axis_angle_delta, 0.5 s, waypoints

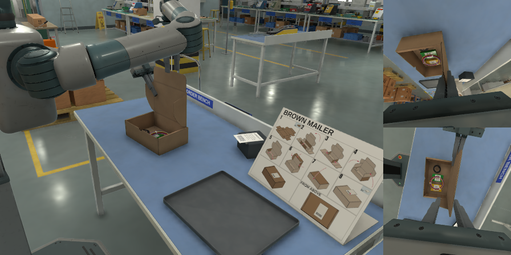R 657 -44 351, 3 0 -100, 100 3 3, 42. L 672 108 192, 2 -71 -70, 100 3 0, 3. Base. Camera -145 -1063 684, 61 67 -43, 74 -67 1

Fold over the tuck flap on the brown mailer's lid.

right position: 5.6 3.0 -2.3; rotation: -0.09 1.00 -0.02 1.7; gripper: 4.2
left position: 0.0 0.1 0.0; rotation: -0.05 -0.31 -0.95 0.2; gripper: 0.0
base: 0.0 0.0 0.0
